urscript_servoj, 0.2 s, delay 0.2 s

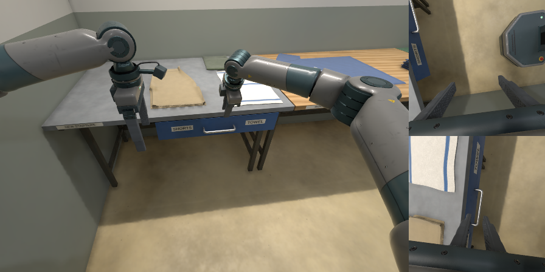R joints 89 29 -88 77 -108 76 -40, 810 -187 838, 37 0 -93, -93 0 -37, 30. L joints 99 31 -86 102 99 -96 -18, 591 123 928, 0 0 -100, -100 -1 0, 110. Torso joints 568. Base. Head -7 41. Camera 140 -10 1301, 74 -9 -66, -12 -99 0
servoj([1.5504, 0.5013, -1.5384, 1.3412, -1.8789, 1.3336, -0.7019]) # right
rq_move(196) # right
servoj([1.7306, 0.5381, -1.5096, 1.7758, 1.7287, -1.6763, -0.3125]) # left
rq_move(37) # left
set_torso([0.568])
set_base([0.000, 0.000, 0.0000])
set_head([-0.1204, 0.7210])

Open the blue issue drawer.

servoj([1.4573, 0.4531, -1.5630, 1.2342, -1.9350, 1.2223, -0.7419]) # right
set_base([0.000, 0.000, -0.0002])
